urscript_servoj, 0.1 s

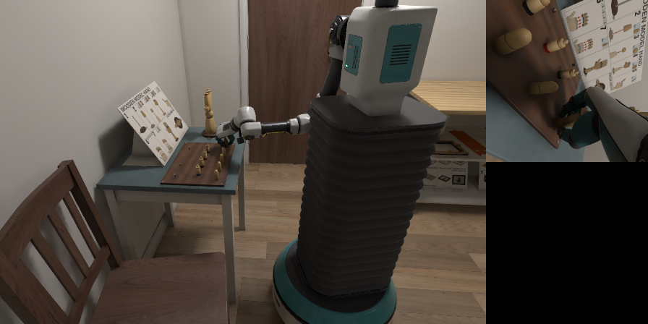R joints 5 5 86 -36 -59 13, 450 -379 751, -12 -53 -84, 97 -23 0, 13, tips 15 30 124, 24 59 126, 6 59 125, -10 41 57, -22 41 51. Torso joints 357. Base. Camera 537 874 1366, -11 -86 -50, -99 14 -2
servoj([0.0827, 0.0871, 1.4965, -0.6212, -1.0370, 0.2325])
rq_move(220)
set_thumb([0.015, 0.030, 0.124])
set_index([0.024, 0.059, 0.126])
set_middle([0.006, 0.059, 0.125])
set_ring([-0.010, 0.041, 0.057])
set_little([-0.022, 0.041, 0.051])
set_torso([0.357])
set_base([0.000, 0.000, 0.0000])

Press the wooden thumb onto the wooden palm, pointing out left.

servoj([0.0829, 0.0877, 1.4946, -0.6214, -1.0359, 0.2331])
rq_move(255)
set_thumb([0.017, 0.047, 0.119])
set_index([0.023, 0.051, 0.123])
set_middle([0.006, 0.052, 0.122])
set_ring([-0.010, 0.042, 0.056])
set_little([-0.021, 0.041, 0.051])
set_base([0.000, 0.000, -0.0003])
